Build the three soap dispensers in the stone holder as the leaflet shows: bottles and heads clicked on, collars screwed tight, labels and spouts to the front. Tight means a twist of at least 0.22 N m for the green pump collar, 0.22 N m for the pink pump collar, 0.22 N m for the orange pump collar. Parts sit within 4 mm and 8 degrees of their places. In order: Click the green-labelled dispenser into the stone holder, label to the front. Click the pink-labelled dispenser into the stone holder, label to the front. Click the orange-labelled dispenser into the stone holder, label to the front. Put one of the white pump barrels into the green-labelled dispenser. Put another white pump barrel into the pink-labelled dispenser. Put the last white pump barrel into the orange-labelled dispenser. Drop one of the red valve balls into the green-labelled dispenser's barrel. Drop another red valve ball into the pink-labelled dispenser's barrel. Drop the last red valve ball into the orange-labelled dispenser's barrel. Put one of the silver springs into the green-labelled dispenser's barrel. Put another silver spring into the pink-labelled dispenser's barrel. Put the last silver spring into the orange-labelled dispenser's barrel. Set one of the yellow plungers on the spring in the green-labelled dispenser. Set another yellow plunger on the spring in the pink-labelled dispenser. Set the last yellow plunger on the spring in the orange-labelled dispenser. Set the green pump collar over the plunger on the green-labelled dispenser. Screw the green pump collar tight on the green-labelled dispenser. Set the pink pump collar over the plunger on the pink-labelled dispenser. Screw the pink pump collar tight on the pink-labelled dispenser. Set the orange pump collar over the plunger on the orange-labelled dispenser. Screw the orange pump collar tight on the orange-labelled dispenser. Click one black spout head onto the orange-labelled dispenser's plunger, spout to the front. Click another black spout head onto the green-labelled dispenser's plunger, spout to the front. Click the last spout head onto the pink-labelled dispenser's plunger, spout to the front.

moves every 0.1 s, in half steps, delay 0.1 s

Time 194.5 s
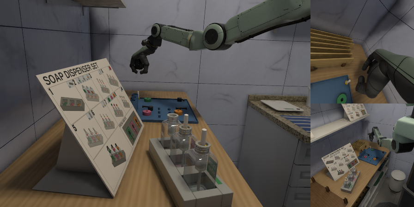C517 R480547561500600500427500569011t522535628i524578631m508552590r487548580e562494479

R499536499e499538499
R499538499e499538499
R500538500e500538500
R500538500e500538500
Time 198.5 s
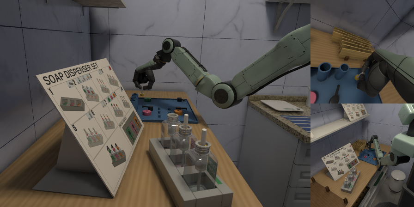C517 R487560526491600501417492556000t522541628i525566631m508553580r487550571e573548460

R523510399500486506500
R523510399500486506500
R525508399500484506500
R525508399500484506500
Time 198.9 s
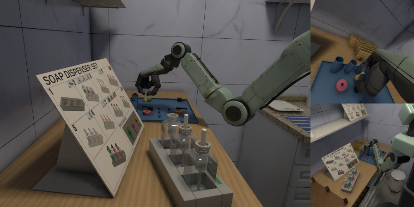C517 R492562504485599501413486547000t522541628i525566631m508553580r487550571e581560447

R524510397500486506500
R523510399500486506500
R523510402500486506500
R522516407500486506500
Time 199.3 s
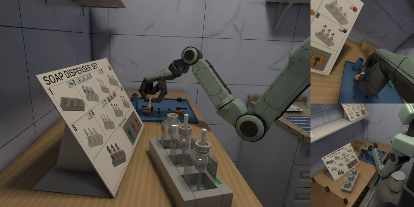C517 R497563482480598501409481537000t522541628i525566631m508553580r487550571e590568435

R518524423500488506500
R510534455
R503536483
R500522497500498500500
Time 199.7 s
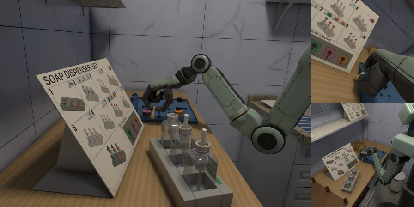C517 R501568466476597500407477530000t522541628i525566631m508553580r487550571e600573425

hold
Rt501503499i500497498
hold
R500498500
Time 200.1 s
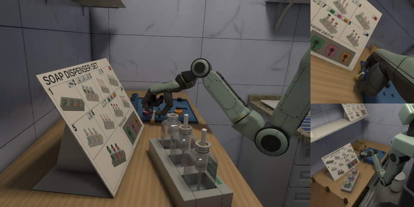C517 R501571465476597500407477529000t522541628i525566631m508553580r487550571e601574424

R500490500e500488500
R500474500e501474499
R500460500e500462500
R500452500e497458503
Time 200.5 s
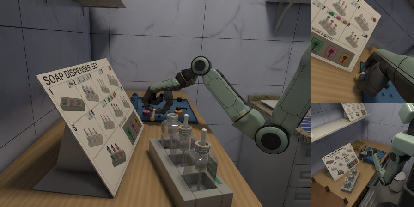C517 R501568465476597500407477529000t522541628i525566631m508553580r487550571e601571424

R500450500e496456504
R500452500e497458503
R500456500e499460501
R500460500e500460500
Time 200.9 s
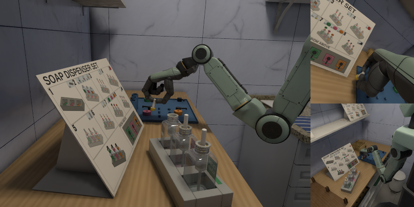C517 R501557465476597500407477529000t522541628i525566631m508553580r487550571e600562424

R500462500e501460499
R500462500e501460499
R500460500e501460499
R500460500e501460499
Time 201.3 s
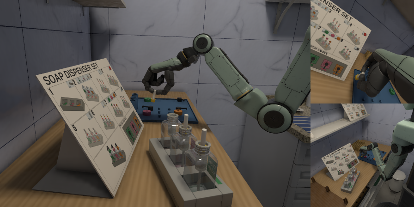C517 R501548465476597500407477529000t522541628i525566631m508553580r487550571e600553424

R500466500e504460499
R500476500e509466495
hold
hold
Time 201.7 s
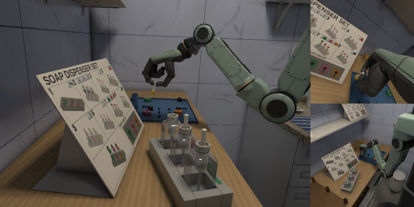C517 R501541465476597500407477529000t522541628i525566631m508553580r487550571e601544424

hold
hold
hold
R495502477500498503500
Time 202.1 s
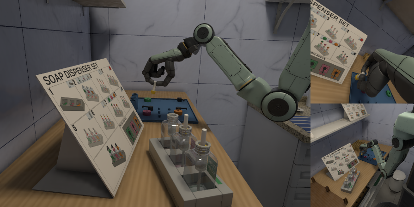C517 R501541465476597500407477529000t522541628i525566631m508553580r487550571e601544424

R489506450501494504500
R484512427501492504500
R480514412503490506500
R486512403503488506500
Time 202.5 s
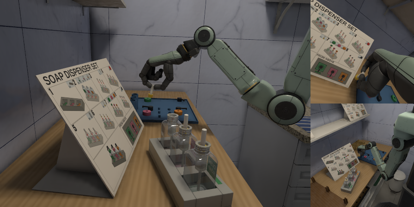C517 R498543453473596500407474525000t522541628i525566631m508553580r487550571e604545420

R494504401504486507500
R511494404504488507500
R527484406501488507500
R539474411501488507500
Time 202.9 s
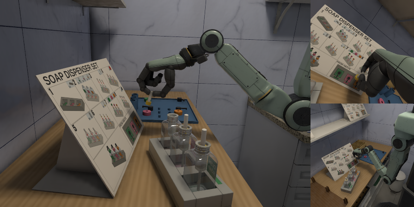C517 R498543432469595501406469515000t522541628i525566631m508553580r487550571e612546413

R548470416503488506500
R550468419504488507500
R552468421503488506500
R550478425503488506500
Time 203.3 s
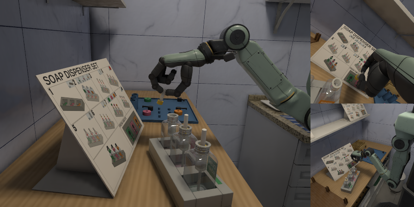C517 R508536414463593501407463506000t522541628i525566631m508553580r487550571e623547409

R543494435503488506500
R525518460
R509532486
R500524497
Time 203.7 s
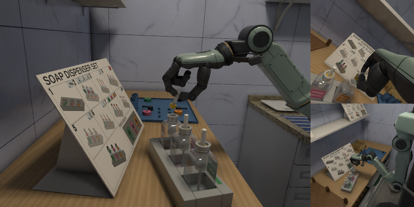C517 R515537402460592500408460500000t522541628i525566631m508553580r487550571e634547410

R499508501
hold
hold
R500504500499498499500
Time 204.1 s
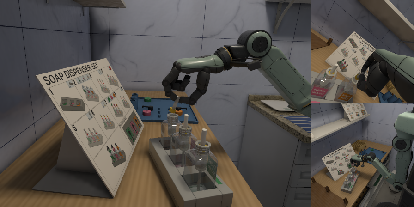C517 R515539402461592500408461500000t522541628i525566631m508553580r487550571e636546410

R499508499497498497500
R500508500
R500508500
R506508500
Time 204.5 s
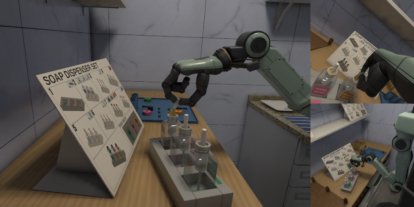C517 R515540402462592498408462499000t522541628i525566631m508553580r487550571e636546410

R508506500
R500502500500500489500
R492502500501500475500
R486504500501500469500
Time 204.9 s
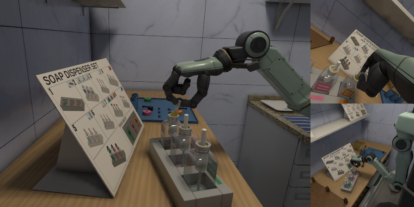C517 R516541402467594499406467499000t522541628i525566631m508553580r487550571e636546410

R483506500501500469500
R484510501501500469500
R487512501501500472500
R492506500499500482500
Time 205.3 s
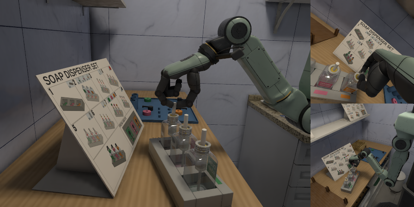C517 R514544402490599499401490499000t522541628i525566631m508553580r487550571e616547409

hold
hold
hold
R500500500
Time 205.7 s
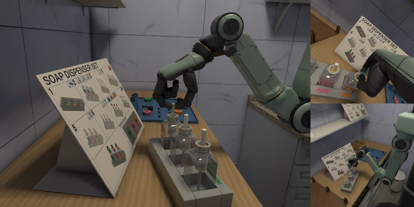C517 R513544402495600499400495499000t522541628i525566631m508553580r487550571e610546409

Rt501502500
R500502500t500501500i500499500
Rt500499500i500501500
R500502500
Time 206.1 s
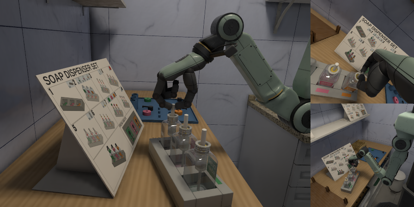C517 R513545402495600499400495499000t522541629i525566631m508553580r487550571e610546409

Ri500501500
R500502500t500499500i500501500
Rt500496500i499503500
Rt500494500i499508500m500500503r500499503
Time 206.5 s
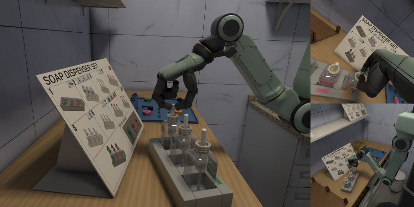C517 R513545402495600499400495499002t522540629i525568631m508553580r487550571e610546409

Rt500496500m500500506r500499506
Rt500499500i500504499m500500507r500499506
R500482500t500502500m499500505r500499505
R500454500m499500503
